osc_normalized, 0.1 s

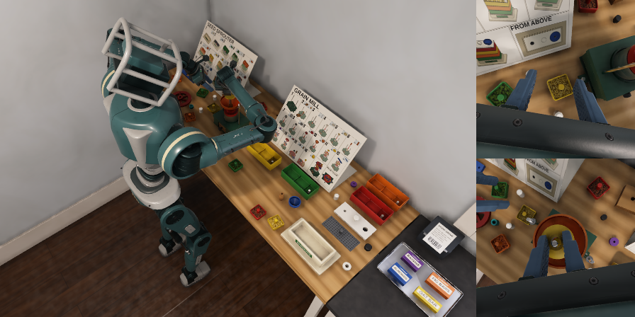R 478 104 239, 36 35 -87, 71 -71 0, 20. L 492 286 145, 49 -29 -82, -50 -87 0, 53. Base. Camera -276 -902 1371, 38 48 -79, 78 -63 0

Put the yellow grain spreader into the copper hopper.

[0.019, 0.000, -0.012, 0.002, 0.021, 0.001, 0.99, 0.000, 0.000, 0.000, 0.000, 0.000, 0.000, 0.04, 0.000, 0.000, 0.000]
